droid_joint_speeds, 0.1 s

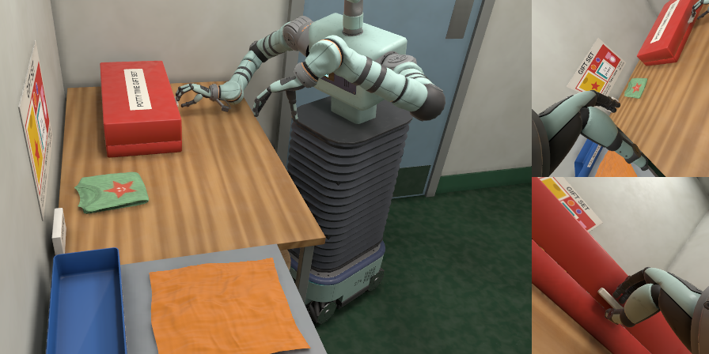R joints -8 60 -16 122 -36 -69 125, 462 -431 847, 76 -34 -56, 51 -22 83, 19, tips 13 21 104, 18 52 104, 3 53 103. L joints 88 73 -47 92 121 -84 20, 586 224 1102, 11 0 -99, -70 71 -8, 81, tips 12 11 103, 18 -89 104, 4 -89 106. Torso joints 191. Base. Camera 1388 1075 1671, -57 -62 -55, -76 64 7

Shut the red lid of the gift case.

[-0.15, 0.06, 0.09, 0.25, 0.20, -0.08, -0.17, 0.64, 0.000, 0.000, 0.000, 0.000, 0.016, 0.006, 0.000, 0.018, 0.010, 0.00, 0.00, 0.00, 0.00, 0.00, 0.00, 0.00, 0.00, 0.000, 0.000, 0.000, 0.000, 0.000, 0.000, 0.000, 0.000, 0.000, 0.000, 0.000, 0.000, 0.00]
